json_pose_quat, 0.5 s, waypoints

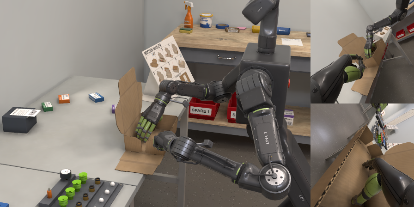R 476 -49 864, 33 0 -94, 6 100 2, 96, tips 14 -13 122, 21 105 124, 4 106 125, -13 107 122, -28 104 102. L 332 228 937, 33 -42 -85, -50 68 -53, 0, tips 33 -78 95, 29 -110 122, 5 -40 64, -10 -38 59, -22 -37 54. Base. Camera -28 1659 1704, 25 -90 -36, -96 -27 1
{"right": {"position": [0.476, -0.049, 0.864], "rotation": [0.167, 0.031, 0.985, 0.006], "gripper": 0.096, "thumb": [0.014, -0.013, 0.122], "index": [0.021, 0.105, 0.124], "middle": [0.004, 0.106, 0.125], "ring": [-0.013, 0.107, 0.122], "little": [-0.028, 0.104, 0.102]}, "left": {"position": [0.332, 0.228, 0.937], "rotation": [0.096, -0.302, 0.912, -0.260], "gripper": 0.000, "thumb": [0.033, -0.078, 0.095], "index": [0.029, -0.110, 0.122], "middle": [0.005, -0.040, 0.064], "ring": [-0.010, -0.038, 0.059], "little": [-0.022, -0.037, 0.054]}, "base": [0.000, 0.000, 0.000]}

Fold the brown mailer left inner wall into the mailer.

{"right": {"position": [0.474, -0.052, 0.852], "rotation": [0.161, 0.029, 0.987, -0.001], "gripper": 0.088, "thumb": [0.019, -0.008, 0.123], "index": [0.022, 0.091, 0.127], "little": [-0.028, 0.103, 0.103]}, "left": {"position": [0.284, 0.292, 0.867], "rotation": [0.131, -0.346, 0.869, -0.328], "thumb": [0.033, -0.078, 0.094], "little": [-0.021, -0.037, 0.054]}}
